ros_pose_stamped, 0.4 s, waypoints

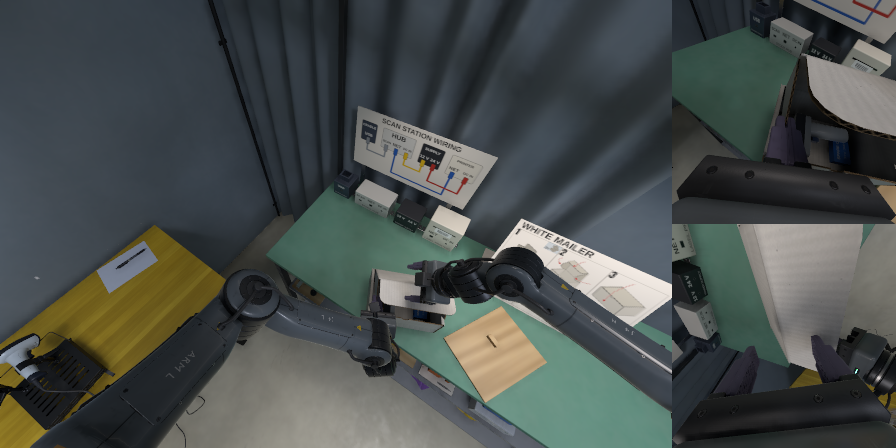R 515 -153 275, 28 34 -90, -96 1 -29, 74. L 485 -71 159, 83 2 -56, 6 -100 4, 2. Base. Camera 230 12 943, 55 9 -83, 17 -99 0
right_pose: {position: {x: 0.5146, y: -0.1527, z: 0.2751}, orientation: {x: -0.705, y: 0.673, z: 0.017, w: 0.224}}
right_gripper: {position: 0.0736}
left_pose: {position: {x: 0.4845, y: -0.0712, z: 0.1586}, orientation: {x: 0.882, y: 0.034, z: 0.470, w: 0.005}}
left_gripper: {position: 0.0019}
base: {forward: 0.0000, left: 0.0000, turn_left: 0.000}

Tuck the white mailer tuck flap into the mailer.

right_pose: {position: {x: 0.5115, y: -0.1530, z: 0.2495}, orientation: {x: -0.705, y: 0.673, z: 0.017, w: 0.223}}
right_gripper: {position: 0.0738}
left_pose: {position: {x: 0.4851, y: -0.0712, z: 0.1596}, orientation: {x: 0.884, y: 0.033, z: 0.467, w: 0.008}}
left_gripper: {position: 0.0419}
base: {forward: 0.0000, left: -0.0004, turn_left: 0.000}
